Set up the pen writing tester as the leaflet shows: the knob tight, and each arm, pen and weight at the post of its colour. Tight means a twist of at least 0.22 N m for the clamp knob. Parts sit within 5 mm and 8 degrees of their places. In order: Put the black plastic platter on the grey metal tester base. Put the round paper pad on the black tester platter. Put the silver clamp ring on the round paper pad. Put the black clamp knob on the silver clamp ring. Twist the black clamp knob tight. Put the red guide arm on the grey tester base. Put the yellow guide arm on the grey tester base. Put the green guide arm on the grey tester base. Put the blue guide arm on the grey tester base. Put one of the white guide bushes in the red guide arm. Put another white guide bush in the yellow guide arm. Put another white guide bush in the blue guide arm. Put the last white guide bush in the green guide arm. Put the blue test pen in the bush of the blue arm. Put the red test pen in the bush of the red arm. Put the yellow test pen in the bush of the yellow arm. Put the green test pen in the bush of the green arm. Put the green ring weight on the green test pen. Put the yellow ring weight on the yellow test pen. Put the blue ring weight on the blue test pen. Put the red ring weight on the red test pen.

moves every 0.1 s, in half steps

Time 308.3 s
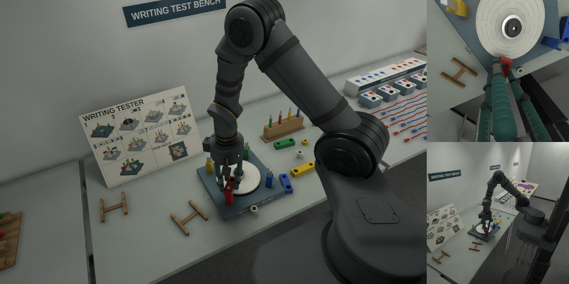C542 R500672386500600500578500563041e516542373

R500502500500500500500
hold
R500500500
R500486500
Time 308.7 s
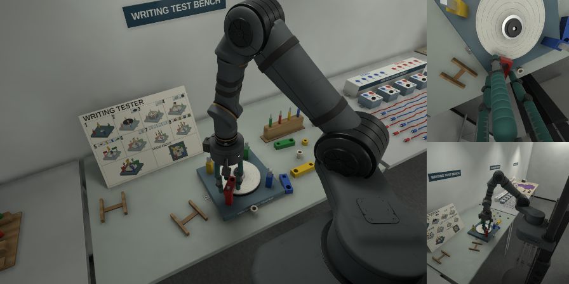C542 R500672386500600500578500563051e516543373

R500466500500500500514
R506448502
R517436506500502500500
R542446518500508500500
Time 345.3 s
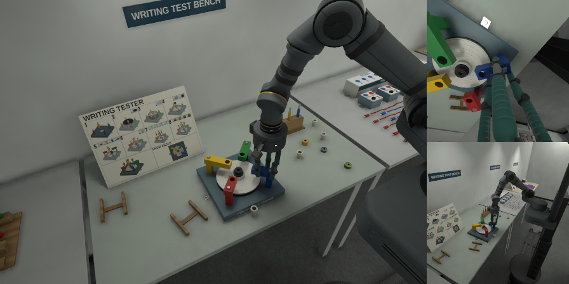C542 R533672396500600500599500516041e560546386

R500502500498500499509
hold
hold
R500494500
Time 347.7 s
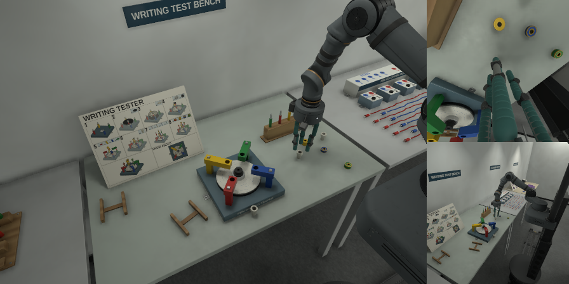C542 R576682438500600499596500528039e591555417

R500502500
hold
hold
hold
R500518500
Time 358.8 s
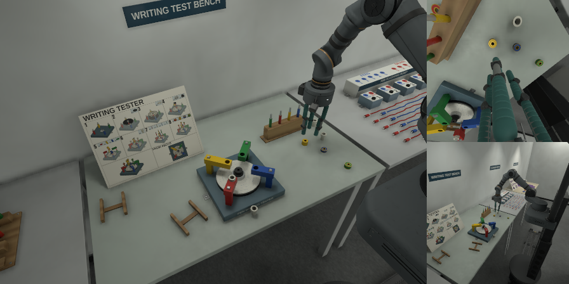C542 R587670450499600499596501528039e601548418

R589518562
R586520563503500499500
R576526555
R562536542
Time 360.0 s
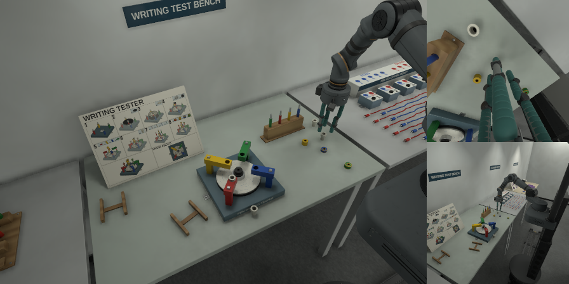C542 R608682465500600500596500528039e616562429

R500534500
R500538500
R500534500
R500520500
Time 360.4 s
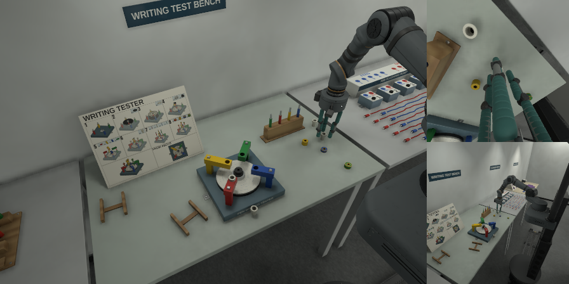C542 R608690465500600500596500528039e616567431

hold
hold
R498500499500500500477
hold
R500500500
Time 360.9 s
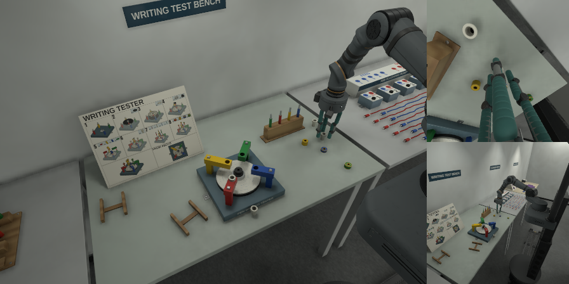C542 R608690465500600500596500528037e616568431

hold
hold
hold
hold
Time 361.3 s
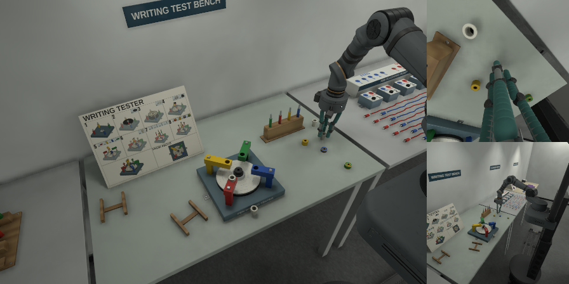C542 R608690465500600500596500528022e616568431

R500500500500500500492
hold
hold
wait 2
R496480499
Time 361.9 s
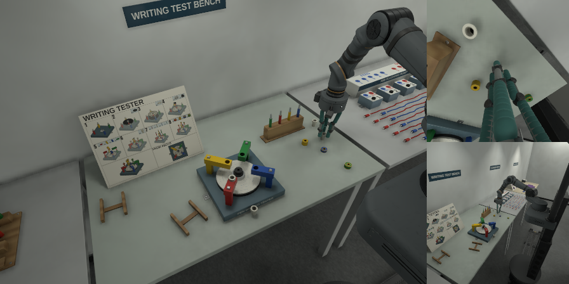C542 R608690465500600500596500528022e616568431

R491458495e499466485
R468444483e486454474
R443442470
R420450461
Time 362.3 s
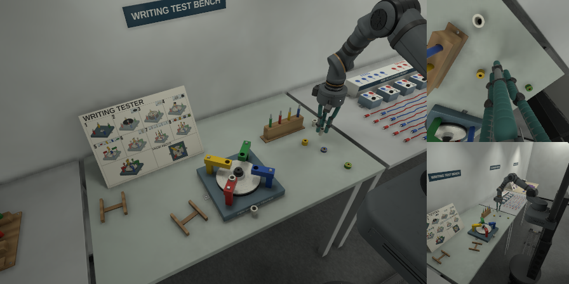C542 R602679462500600501596500528022e613559426

R407462456
R403468455
R403468455
R406468454
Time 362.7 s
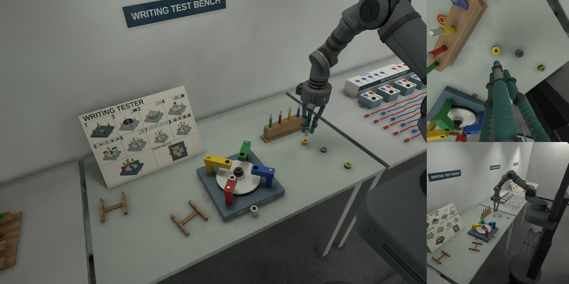C542 R582671452500600500596500528022e599551419

R406470454
R403470455
R403468455500500500500
R405468455
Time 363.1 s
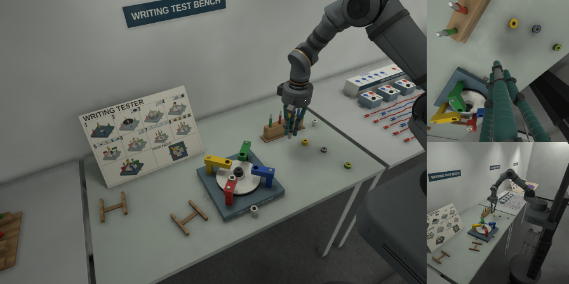C542 R564666443500600500596500528022e586546411

R406470454
R403470455
R403470455
R403472455
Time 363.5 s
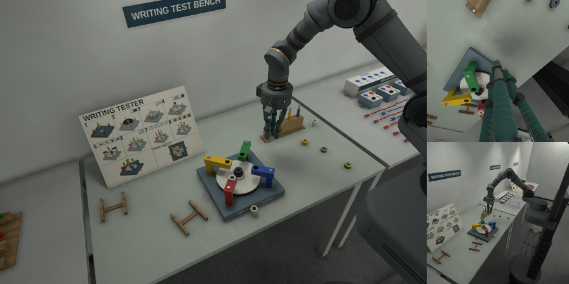C542 R541658431500600500596499528022e573543402

R403476455
R401482454
R401486454
R400490454
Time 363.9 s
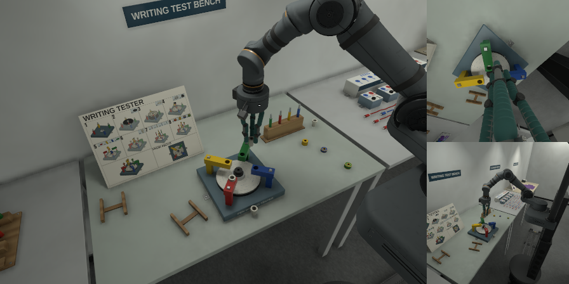C542 R520654421500600500596500528022e560544395

R403496455e440528471
R416510461
R435524468
R461528483
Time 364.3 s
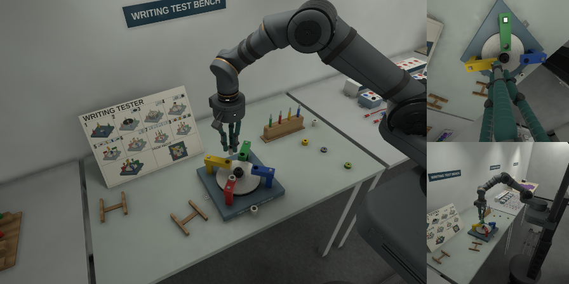C542 R502655411501600500596499528022e548551390

R483524494
R496514499
R500506500
R500502500
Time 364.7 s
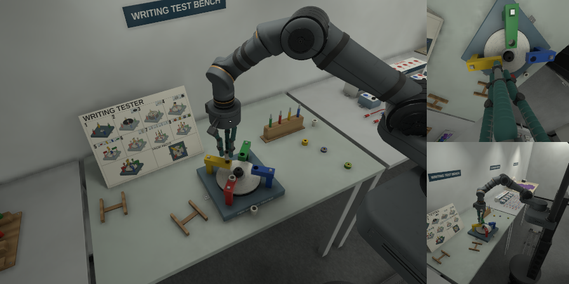C542 R500659411500600500596500528022e546553389

hold
hold
hold
R502502501
R503506499501500503500
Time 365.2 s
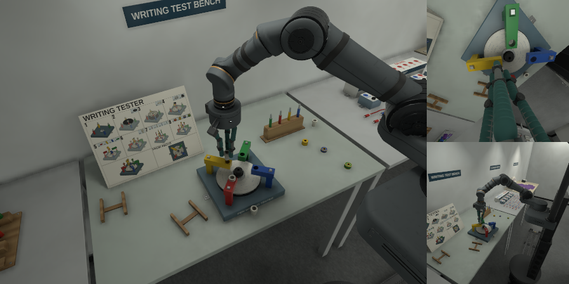C542 R500659411500600500596500528022e546554389

R503510497501500504500
R503510499
R501512498
R498512499
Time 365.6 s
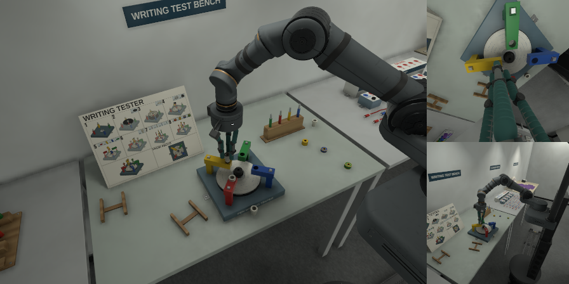C542 R501661410498600500596502528022e546554390

R500512500
R500512500
R500512500502500501500
R500510500
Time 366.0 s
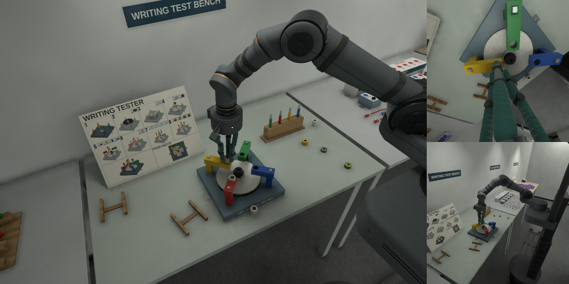C542 R501664410498600501596502528022e546555390

R500510500
R499512502
R499512502
R500512500
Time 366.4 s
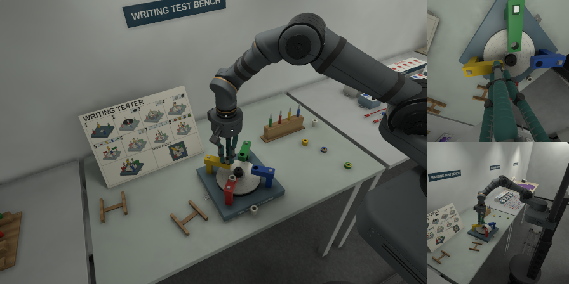C542 R501667410498600501596502528022e545557390

R500510500
R500508500
hold
R500502500
hold
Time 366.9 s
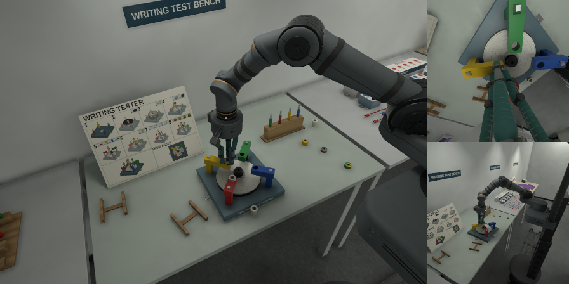C542 R500668410498600501596502528022e545558390

hold
R500500500500500500510
hold
hold
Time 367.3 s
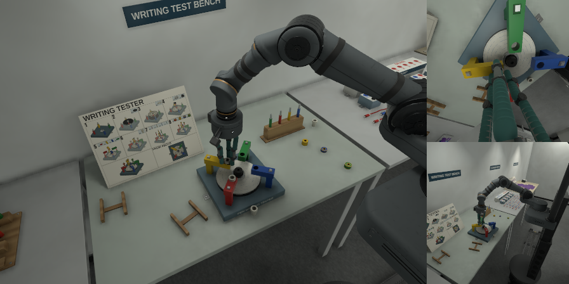C542 R501668410498600501596502528032e545558390

hold
R498492499
R500474500
R509456505500500500507
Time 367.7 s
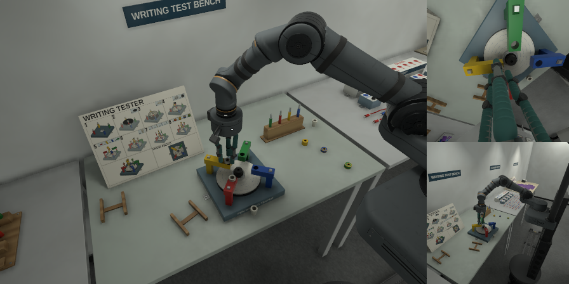C542 R500665410498600501596502528032e545556390

R526444517
R545450534
R569468551
R585488560
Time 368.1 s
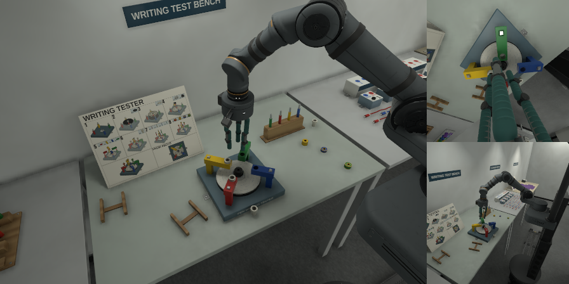C542 R512656419498600501596502528039e554548393

R588496564
R590500564499500497500
R588500564
R588502564
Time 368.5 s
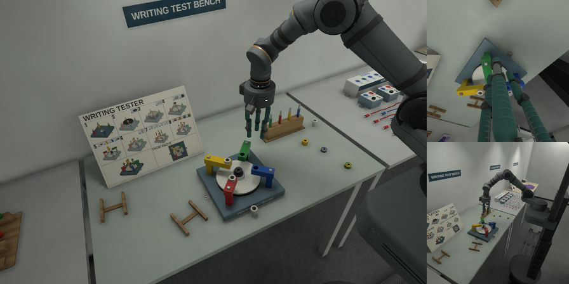C542 R531656433498600501596501528039e567546401

R590500566
R590500566
R588500564
R588500564
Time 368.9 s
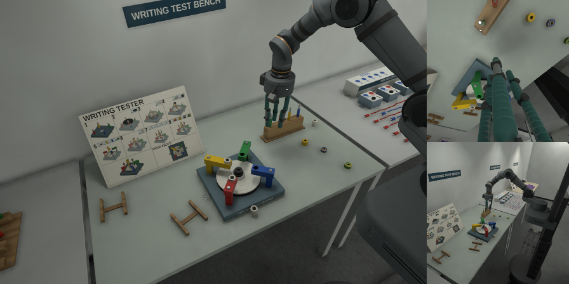C542 R550656447498600501596501528039e579546409

R588500564
R590500566499500497500
R590502566
R588502565
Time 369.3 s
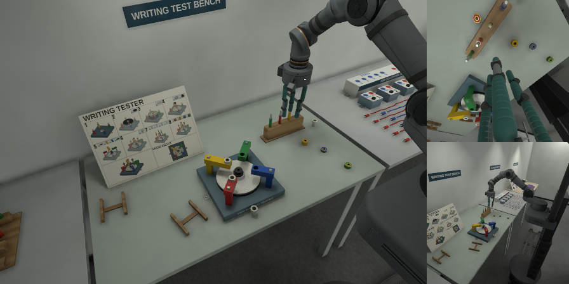C542 R569656462499600500596501528039e591548418

R588500564
R588498564
R590500564
R588502565
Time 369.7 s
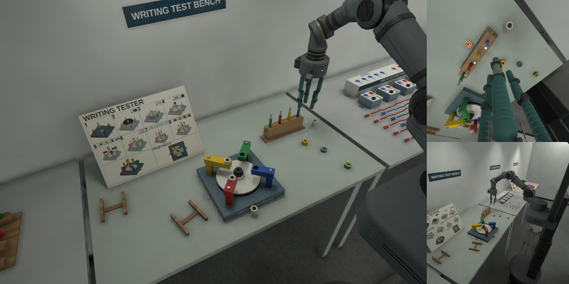C542 R588656476499600500596501528039e602554425

R588500565
R583506562
R569516551
R549540537501500498500
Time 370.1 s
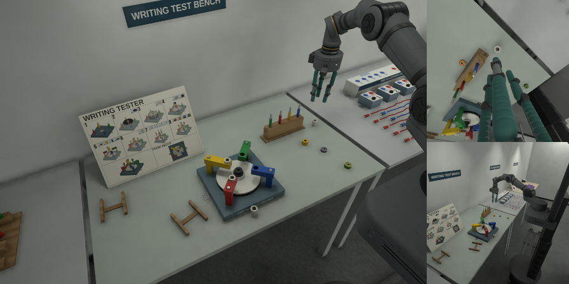C542 R604658488499600500596501528039e612565432

R524572523
R507592511
R499590504
R499570502
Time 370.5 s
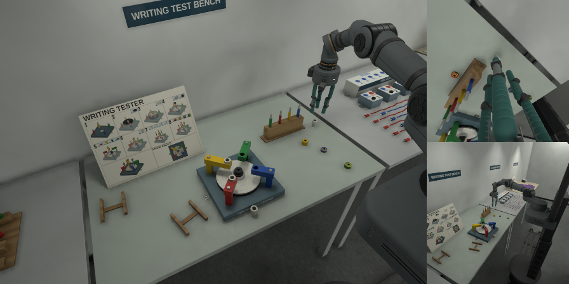C542 R606676490500600499596500528039e613579436

R499546502
R499526502
R497514501
hold
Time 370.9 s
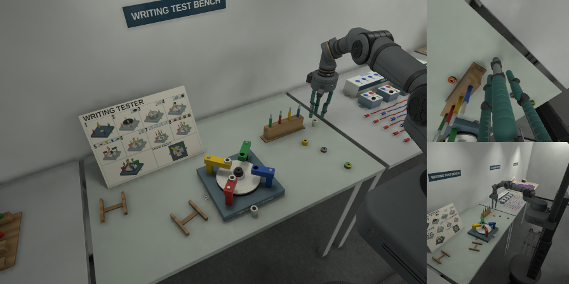C542 R606681490500600500596500528039e612584436

R500502500
hold
hold
hold
R500518500
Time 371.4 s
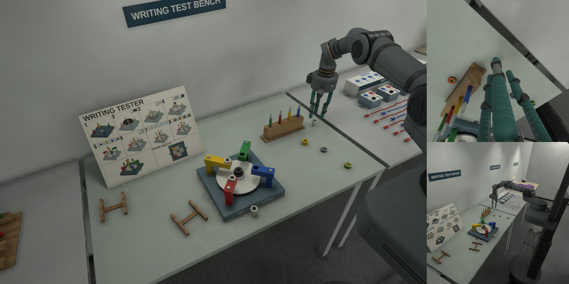C542 R606682490500600500596500528039e612584436

R501536498
R501542498
R499534502
R499520502
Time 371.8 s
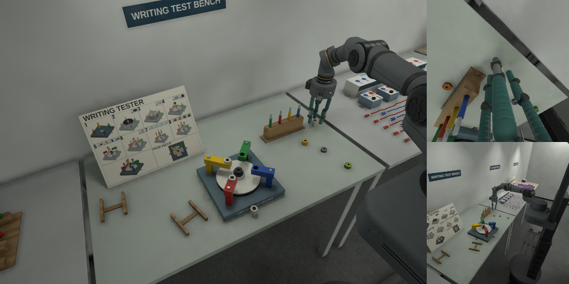C542 R606690490500600500596500528039e612591436

hold
hold
R500498500500500500477
hold
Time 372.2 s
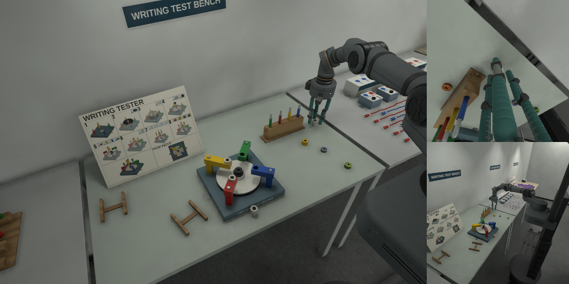C542 R606690490500600500596500528035e612592436

R500500500
hold
hold
hold
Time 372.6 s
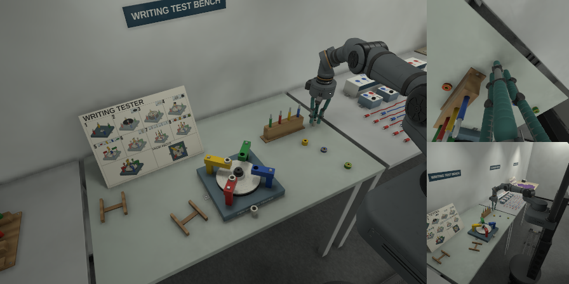C542 R606690490500600500596500528022e612592436

hold
R500500500500500500492
hold
hold
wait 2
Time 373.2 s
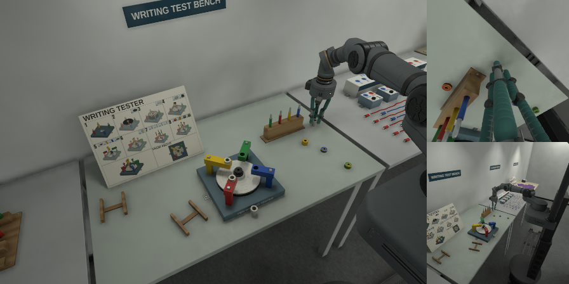C542 R606690490500600500596500528022e612592436

R500480500
R500458500
R501428498
R497412495
